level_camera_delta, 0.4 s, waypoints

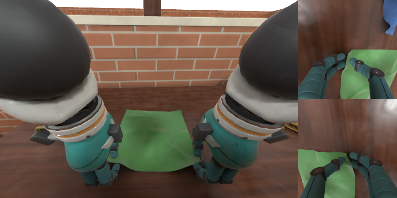R 120 233 136, 1 97 22, 0 22 -98, 10, tips 0 -15 146, 12 13 147, -12 12 147. L -84 233 133, 0 98 22, 0 -22 98, 10, tips 0 14 146, 12 -13 146, -12 -13 147. Base. Head 0 29. Camera 260, 0 48 88, 100 0 0

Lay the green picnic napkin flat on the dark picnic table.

R506499496494500500515t500493500i500508500m500508500 L494499495495500500517t500508500i500492500m500492500 B500500500 E500498
